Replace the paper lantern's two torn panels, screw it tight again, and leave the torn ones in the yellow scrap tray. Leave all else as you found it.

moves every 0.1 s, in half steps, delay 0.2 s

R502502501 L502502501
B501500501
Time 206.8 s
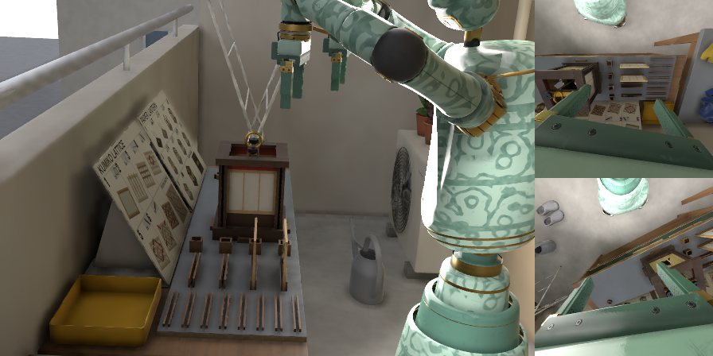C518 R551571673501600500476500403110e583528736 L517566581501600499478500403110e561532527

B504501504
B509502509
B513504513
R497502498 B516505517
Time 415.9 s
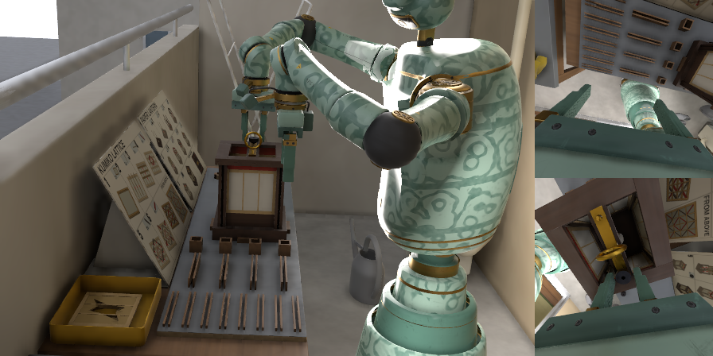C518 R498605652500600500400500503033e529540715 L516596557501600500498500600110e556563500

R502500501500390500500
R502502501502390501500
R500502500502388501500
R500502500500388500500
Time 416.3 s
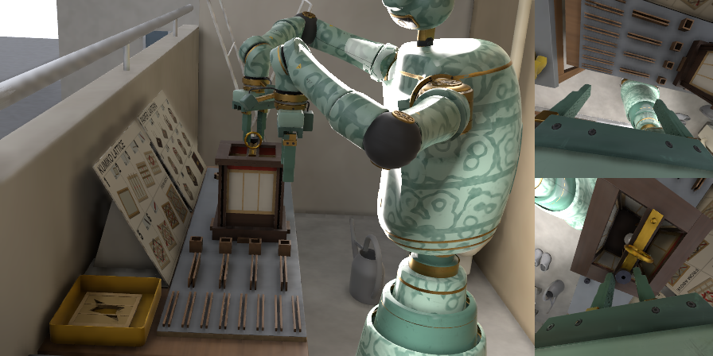C518 R498605652500600500430500428033e529538715 L516596557501600500498500600110e556563500

R502502501501388498500
R502502501502396501488
R501500498500434500500
R500500500500482500500
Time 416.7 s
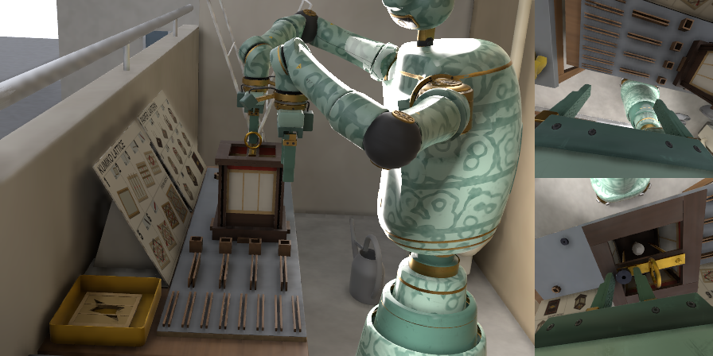C518 R498605652500600500506500400028e530536715 L516596557501600500498500600110e556563500

R500500500500542500500
R500500500500588500495
R500500500500608500500
R500500500500612500500
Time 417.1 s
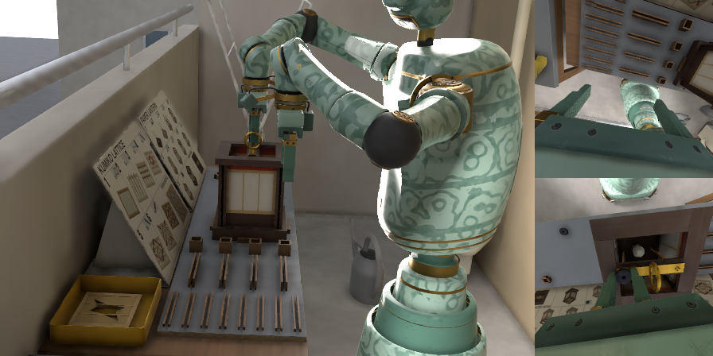C518 R498605652500600500503500400025e530536714 L516596557501600500498500600110e556563500

R501500498499612502500
R501500498499610502500
R501500498497610501500
R501500498497612501500
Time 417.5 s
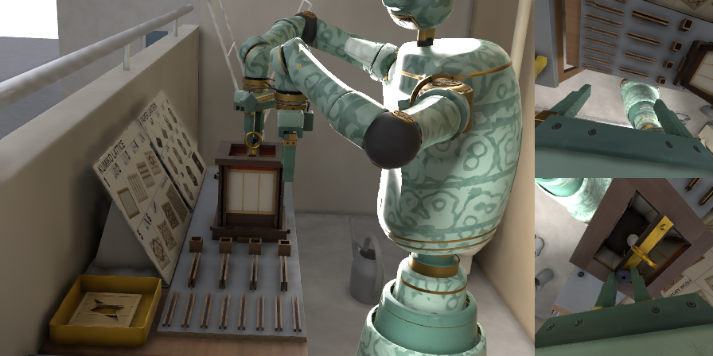C518 R498605652500600501428500431025e529538715 L516596557501600500498500600110e556563500

R501500498500612500500
R501500498500610500500
R499500497499610502500
R498500499499610502500
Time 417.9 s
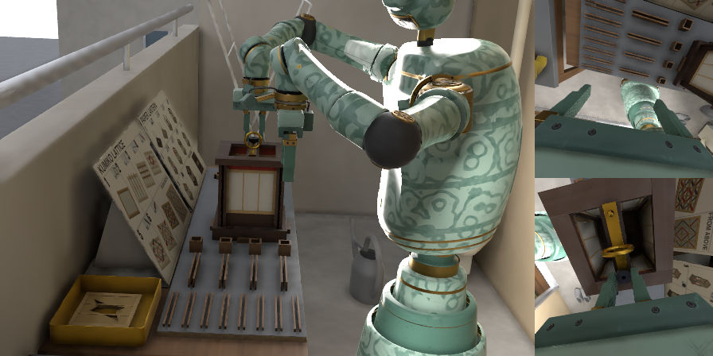C518 R498605652500600501400500507025e529540715 L516596557501600500498500600110e556563500

R498502499499610502500
R498502499499612502500
R500502500499612502500
R500502500499612502500
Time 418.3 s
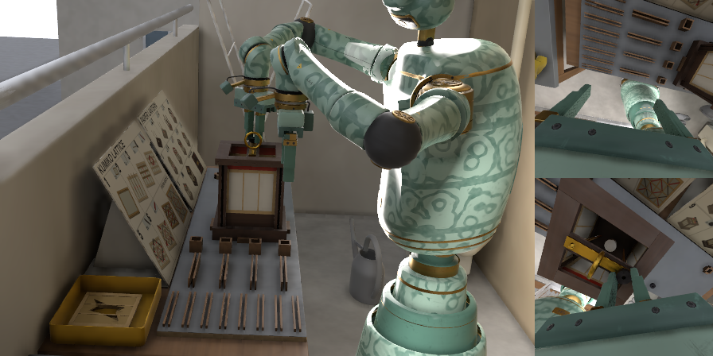C518 R498605652500600501438500578025e528542716 L517596557501600500498500600110e556563500

R500502500498610499500
R500502500498610499500
R500502500500612500500
R500502500500612500500
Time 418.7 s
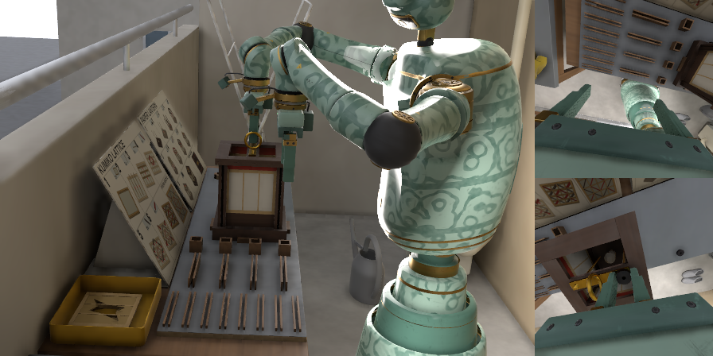C518 R498605652500600500516500599024e528545717 L516596557501600500498500600110e556563500

R501502498500612500500
R501502498500610500500
R501502498497610501500
R501502498497610501500
